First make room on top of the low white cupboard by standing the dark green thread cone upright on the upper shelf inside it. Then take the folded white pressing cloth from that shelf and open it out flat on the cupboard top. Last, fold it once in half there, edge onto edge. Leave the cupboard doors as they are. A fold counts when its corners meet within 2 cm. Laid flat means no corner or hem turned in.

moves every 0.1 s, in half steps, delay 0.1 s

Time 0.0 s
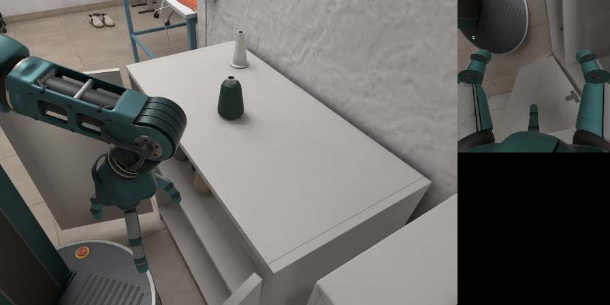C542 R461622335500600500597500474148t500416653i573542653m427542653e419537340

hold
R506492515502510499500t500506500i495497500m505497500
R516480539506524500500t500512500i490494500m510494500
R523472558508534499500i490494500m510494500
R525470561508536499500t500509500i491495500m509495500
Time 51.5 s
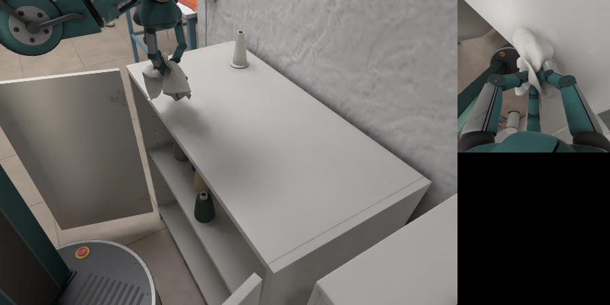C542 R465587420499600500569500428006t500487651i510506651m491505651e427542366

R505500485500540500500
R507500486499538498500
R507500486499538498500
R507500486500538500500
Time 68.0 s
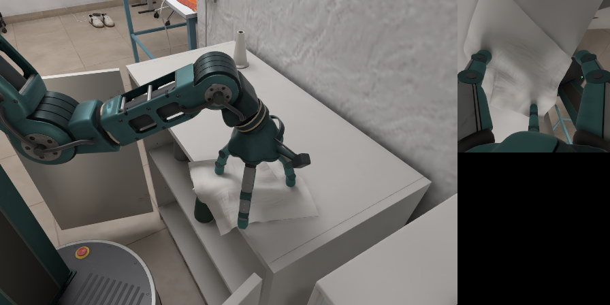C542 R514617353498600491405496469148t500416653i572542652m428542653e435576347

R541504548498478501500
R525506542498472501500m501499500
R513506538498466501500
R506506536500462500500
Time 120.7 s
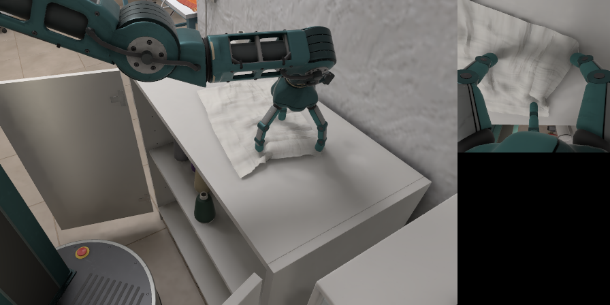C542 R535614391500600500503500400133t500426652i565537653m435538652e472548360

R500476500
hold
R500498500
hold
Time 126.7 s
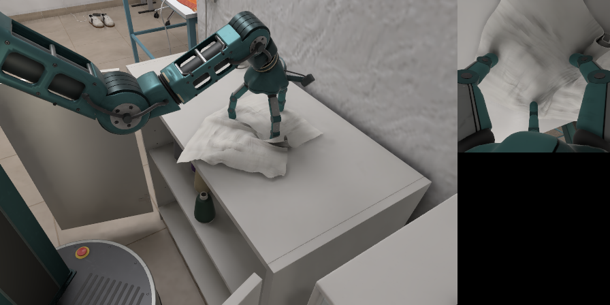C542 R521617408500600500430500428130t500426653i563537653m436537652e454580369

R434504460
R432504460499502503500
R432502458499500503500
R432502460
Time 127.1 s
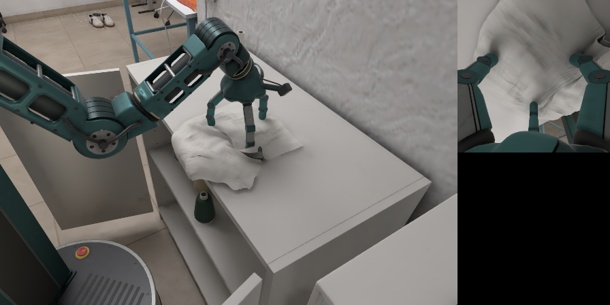C542 R507618400500600500426501432131t500426653i564537652m436537652e443590364

R432502460
R438502463
R460502475
hold
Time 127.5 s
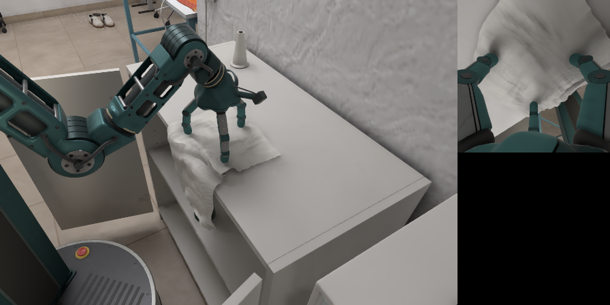C542 R494618393501600500426501432130t500427653i564537652m436537652e432597359

hold
R501502502
Ri499499500
hold
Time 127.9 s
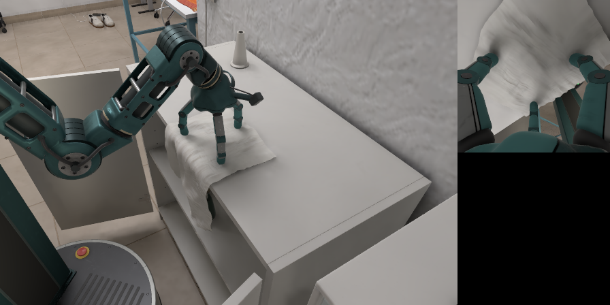C542 R494618392500600500427500432130t500427653i564537652m436537652e431597358

hold
hold
hold
Rt500500499
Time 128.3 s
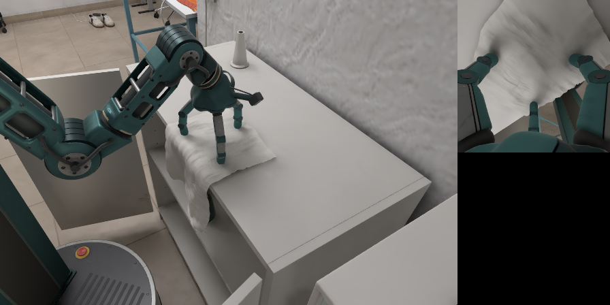C542 R494618392500600500427500432130t500427653i563537652m436537652e431597358

hold
hold
hold
Rt500500501
hold
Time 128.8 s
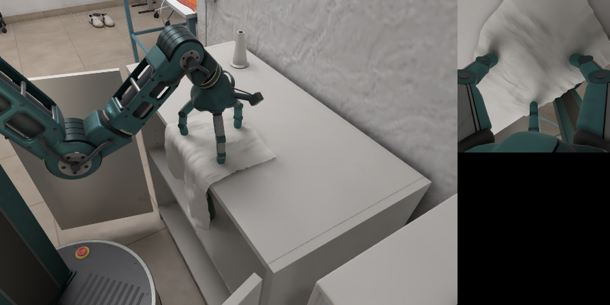C542 R494618392500600500427500432130t500427652i563537652m436537652e431597358

Rm500500501
hold
hold
Ri500500501m501500500
hold
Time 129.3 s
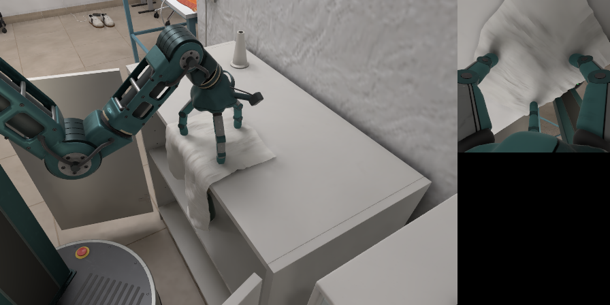C542 R494618392500600500427500432130t500427653i563536652m436537653e431597358

hold
hold
hold
hold
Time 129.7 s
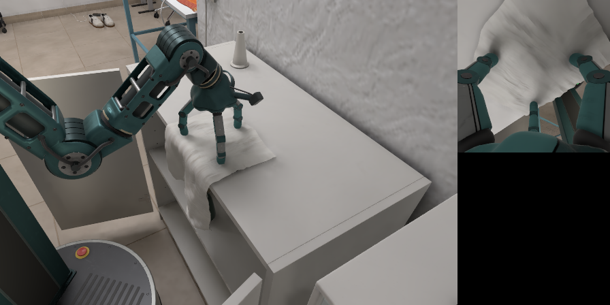C542 R494617392500600500427500432130t500427653i564537653m436537653e431597358

Ri499500500
R514502507
R539502523t500501499
R562502537i499500499
R573502542
R573502542t500499500
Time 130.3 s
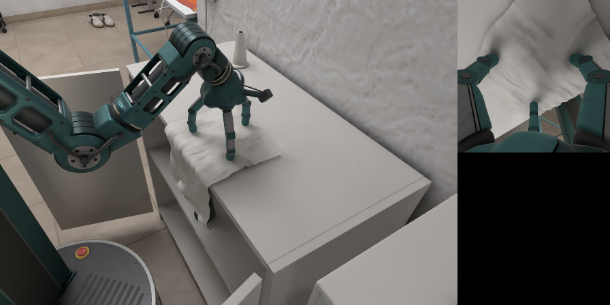C542 R502618397500600500427499432129t500428652i563537652m436537652e440592362

R570502541
R570502541
R570502541
R570502541
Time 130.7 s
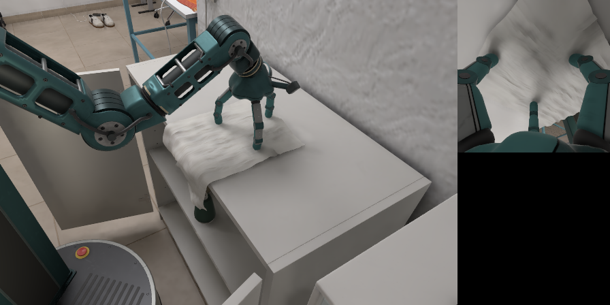C542 R517618406500600500427500432130t500427652i563536652m436537652e451583368

R568502540
R562502537i500500501
R554502532t500499501
R539502523
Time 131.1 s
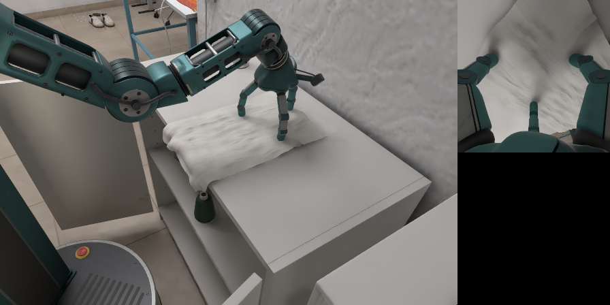C542 R530618413500600500427500432130t500427652i563536652m436537652e459573373

R520502512
hold
hold
R509504505t500501500
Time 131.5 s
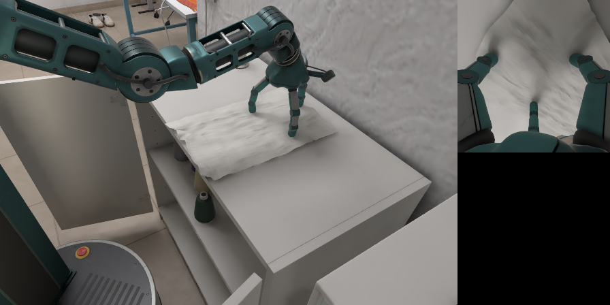C542 R535617416500600500427500432131t500426653i564537653m436537653e463567375

R517504510
R520504513
R520504513
hold
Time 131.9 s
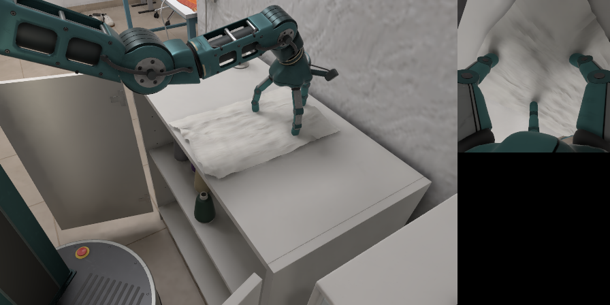C542 R538617417500600500427500432130t500427653i564537653m436537652e466562376

Rt500500499
R500504500
hold
Ri499500500
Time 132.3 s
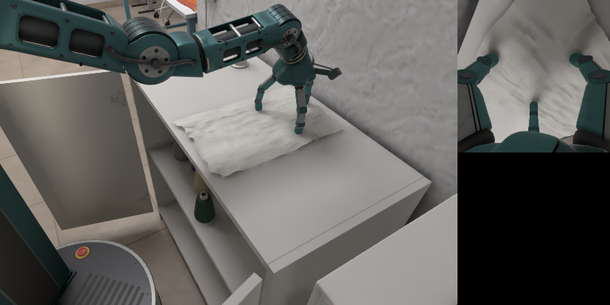C542 R539618419500600500427500432130t500427652i564537653m436537652e467559377

hold
R500502500
R500498500t500500501
R500492500
R500482500
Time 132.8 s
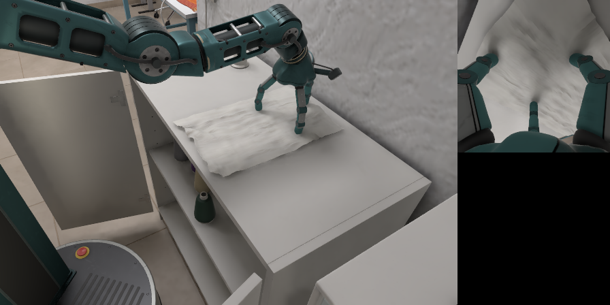C542 R539617419500600500427500432130t500427652i563537652m436537652e467559377

R502470499
R504460500
R506454500
R506454500
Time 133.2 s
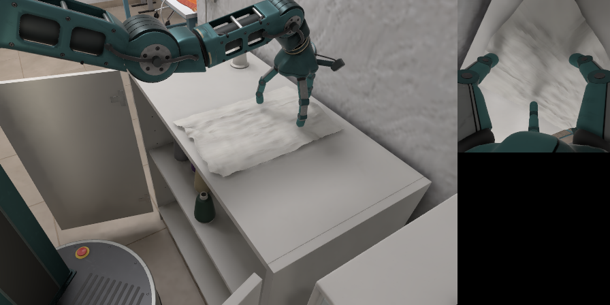C542 R540610419500600500427500432130t500427653i563537653m436537652e468558377

R504472499
R500490500
hold
R500500500
R497500497t500502500i498499500m502499500
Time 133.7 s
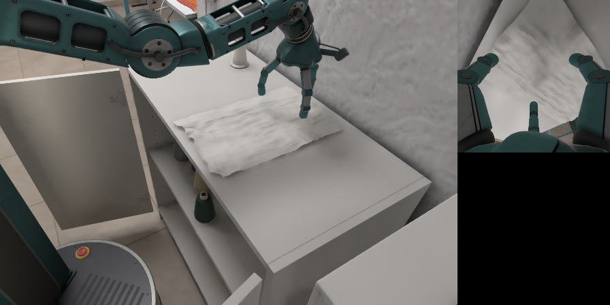C542 R540606419500600500427500432130t500427653i563537653m436537652e469556378

R477502486t500508500i493496500m507496500
R452506472t500511500i490494500m510494500
R438510463t500510500i491495500m509495500
R435508461i496498500m504498500
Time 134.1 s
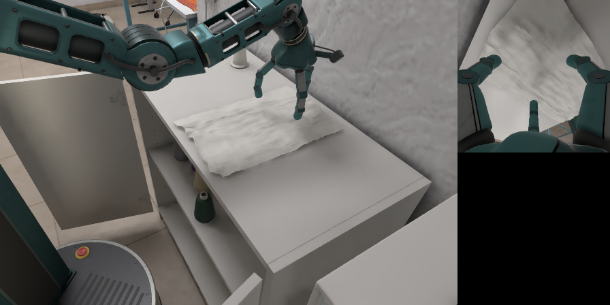C542 R536607416500600500427500432117t500434653i558533653m442533652e465564376

R437510461t500496500i496498500m504498500
R438510463t500507500i483490499m517490499
R438510463t500498499i499499500m501499500
R438508463t500503499i498499500m503499500
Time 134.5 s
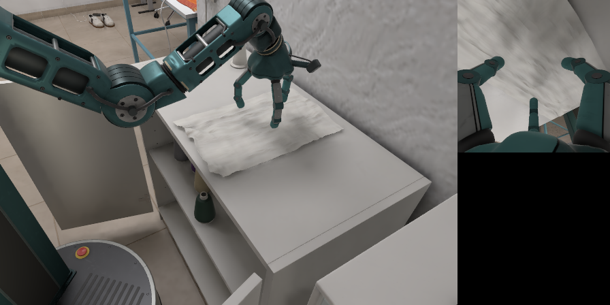C542 R522608408501600500427501432102t500437653i550529652m450529652e455579370

R438508463i508505500m492504500
R440510464t500501500
R449518469
R462526476
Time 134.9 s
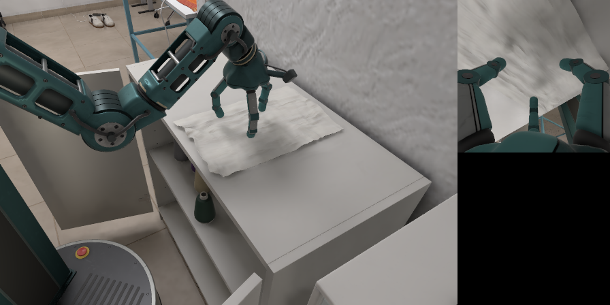C542 R508610400501600500427501432102t500440652i551530652m449529652e443590364

R480536487
R492538497
R498526501
hold
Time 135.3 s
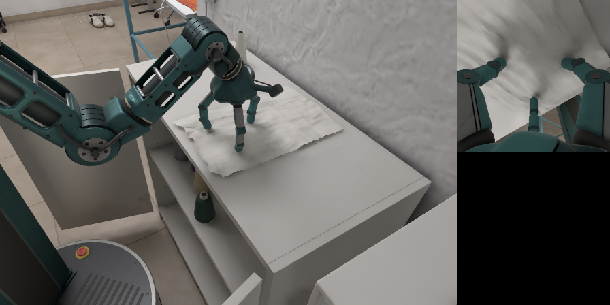C542 R504617397500600500427500432104t500440652i552530652m448530652e439593362

hold
R488504492
R474504484
R464504480
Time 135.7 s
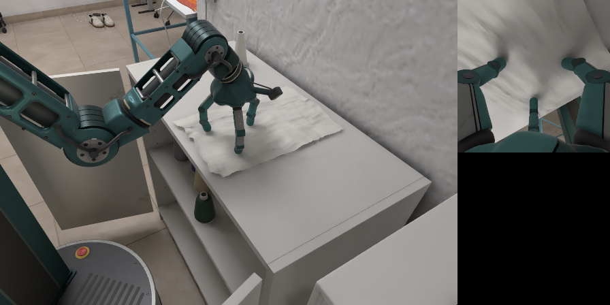C542 R502617396500600500427500432104t500440652i552530652m448530652e437594361

R463504478
R465504477i500500501
R468504480
R478504487m499501501
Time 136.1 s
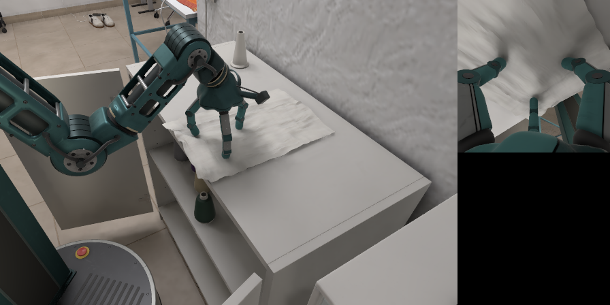C542 R495617392500600500427500432104t500440652i553530652m448530652e432597358

hold
hold
hold
R499502498
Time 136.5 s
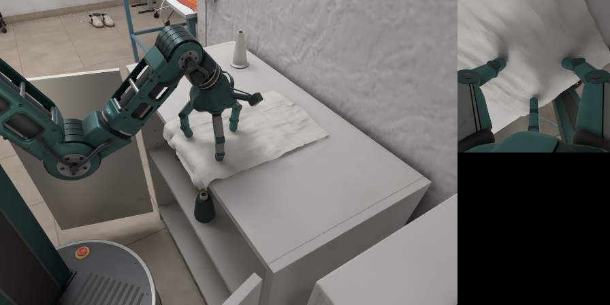C542 R493617391500600500427500432104t500440652i553530653m448530653e431597358

R500496500
R503478501i499499500
R505460502
R503466503i500500499m501500499
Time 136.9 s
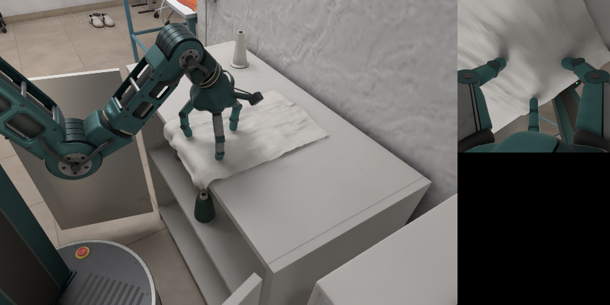C542 R493616391500600500427500432105t500440652i552530653m447531653e432597358

hold
R500498500
hold
R503500501t500502500i498499500m502499500
R520494512t500507500i493496500m507496500
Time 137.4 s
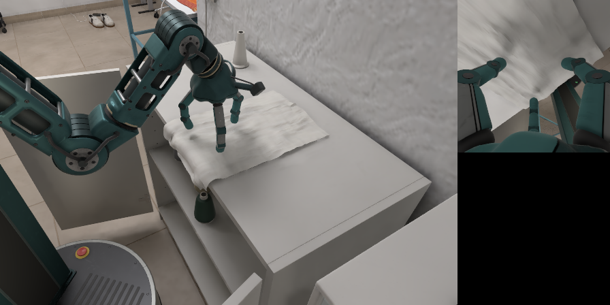C542 R494611392500600500427500432104t500440652i552530652m448530652e434596359

R542488524t500512500i489494500m511494500
R553486530i489494500m511494500
R556488532t500507500i489494500m511494500
R554488532t500507500i490494500m510494500
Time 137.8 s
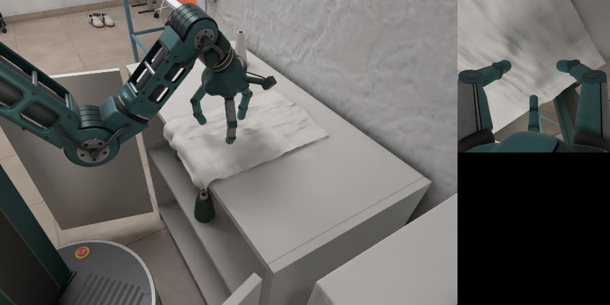C542 R502609396499600500427499432081t500451652i542524652m458524652e443590363

R554488532t500511500i490494500m510494500
R551492531t500512500i490494500m510494500
R551496529t500511500i496498500m504498500
R551498529t500505500i496498500m504498500
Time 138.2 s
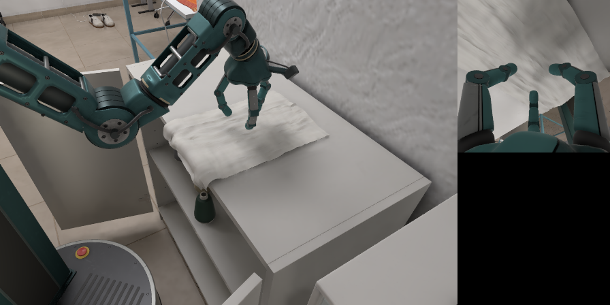C542 R514607403499600500427499432055t500463652i530518652m470518652e451583368

R550500527i497498500m503499500
R548504528t500508497i488493496m512493496
R548506528t500502500i498499500m502499500
R548506528i502501501m498501501
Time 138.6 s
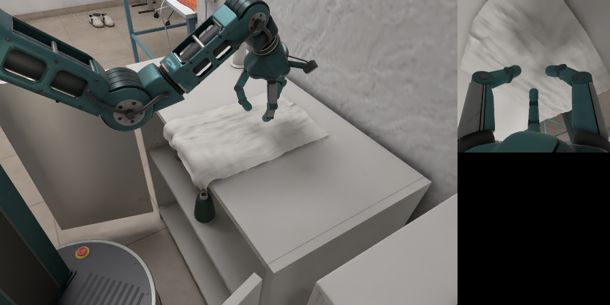C542 R523608408499600500427499432046t500467652i526515652m474515652e456578370

R548506528
R548506528t500498501
R548504528t500499500
R546504529
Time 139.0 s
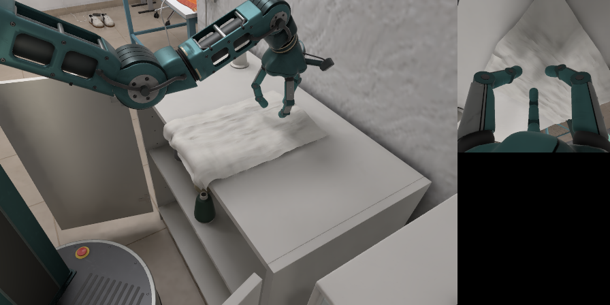C542 R533609414499600500427499432047t500468652i527516653m472516653e463568374

R545506527
R529504519
R511502506
hold
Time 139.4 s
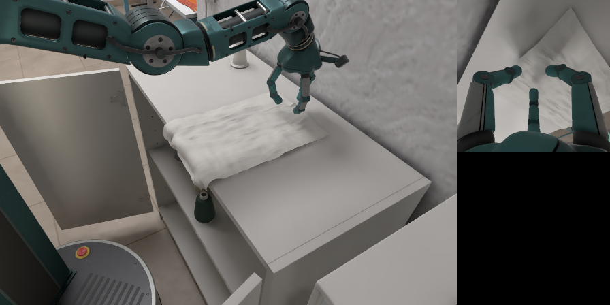C542 R542610419499600500427499432048t500468652i528516653m472516653e470554378

hold
R500514500t500502500i498499500m502499500
R499528503t500503500i496497499m504497499
R499536503t500511497i486492495m514492495
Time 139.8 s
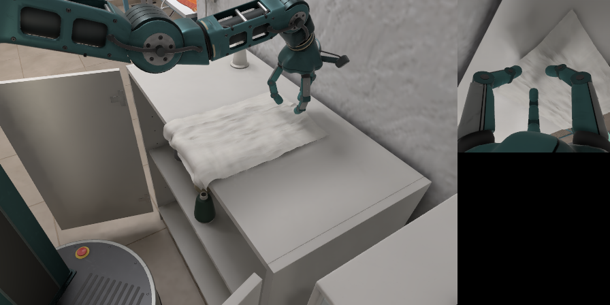C542 R542611419500600500427500432048t500468652i528516653m472516653e470554378

R501532502t500502499i497498499m503498499
R500520500t500499501i502501501m498501501
hold
Rt500498501
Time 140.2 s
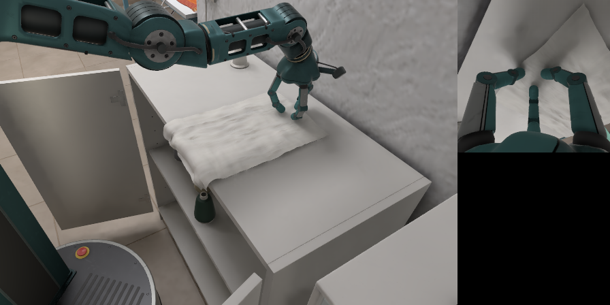C542 R542617419500600500427500432037t500472652i523513652m477513652e470554378

hold
Rt500503500i498499500m502499500
Rt500505500i496498500m504498500
hold
